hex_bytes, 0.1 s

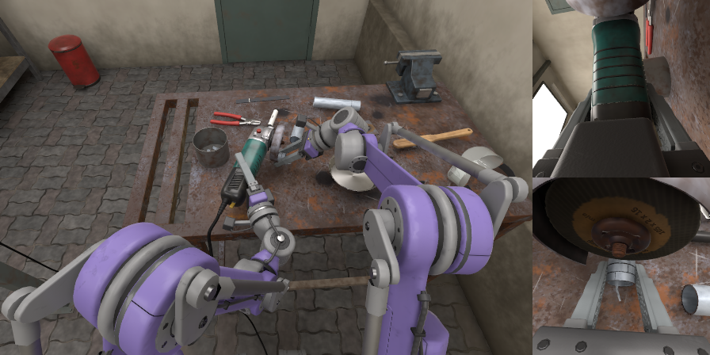R 43 646 552, -67 72 18, 28 2 96, 35. L -69 569 458, -39 -3 92, -6 100 0, 59. Camera 665, 0 80 60, 100 0 0

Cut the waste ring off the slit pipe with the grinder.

800800800800800800AE78008008008008008005F0
